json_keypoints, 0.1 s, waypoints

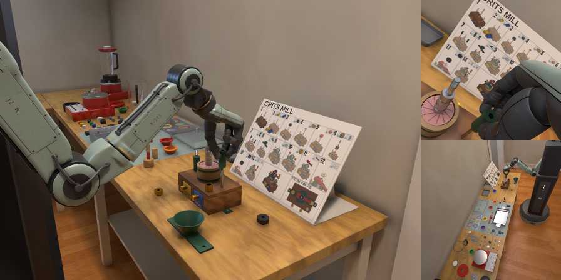R 32 580 960, -4 4 -100, -1 100 4, 12, tips 19 39 148, 32 70 151, 8 69 149, -14 52 68. Base. Camera 815 49 1327, -80 50 -33, 53 85 0
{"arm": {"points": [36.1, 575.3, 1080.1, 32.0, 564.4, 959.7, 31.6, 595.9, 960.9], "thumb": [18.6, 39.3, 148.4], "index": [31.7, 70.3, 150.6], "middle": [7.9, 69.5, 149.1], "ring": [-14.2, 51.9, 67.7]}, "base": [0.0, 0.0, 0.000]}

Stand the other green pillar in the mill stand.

{"arm": {"points": [36.1, 574.4, 1032.7, 31.9, 569.2, 912.5, 31.7, 589.2, 913.3], "thumb": [22.0, 51.2, 145.3], "index": [28.7, 60.3, 146.6], "middle": [7.5, 67.0, 147.5], "ring": [-13.7, 51.3, 67.6]}}
